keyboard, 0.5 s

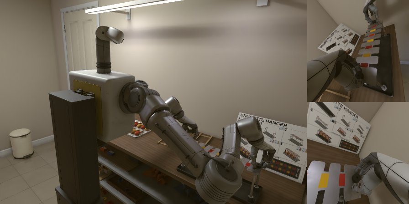R 494 516 802, -1 100 -1, 95 1 31, 33, tips 14 25 134, 25 76 135, 6 74 135, -10 43 67. L 213 515 1044, -1 100 1, -100 -1 0, 21, tips 16 -32 134, 25 -69 135, 7 -69 135, -11 -44 70. Base. Camera 691, 0 27 96, 100 -2 0

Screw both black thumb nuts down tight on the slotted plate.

R> q51 z2 thumb 1 2 0 ring 0 0 2 L> f1 w1 e49 x16 thumb 0 -1 -1 index -1 1 0 middle 0 2 -1 ring 0 -1 -5
